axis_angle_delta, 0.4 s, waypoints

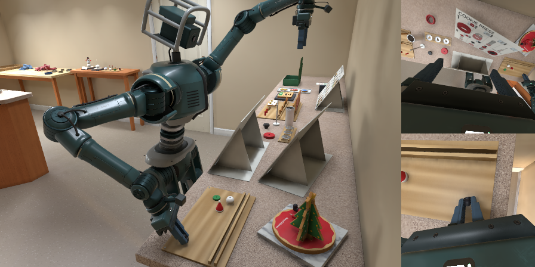R 271 -449 905, 47 16 -87, 32 -95 0, 15. L 490 260 1408, 0 0 -100, 0 -100 0, 110. Base. Camera 617 -1005 1522, -40 83 -39, 90 42 -4

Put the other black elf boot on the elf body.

right position: 0.1 0.1 1.5; rotation: -0.29 -0.33 -0.90 0.1; gripper: 1.1
left position: 0.0 0.0 0.0
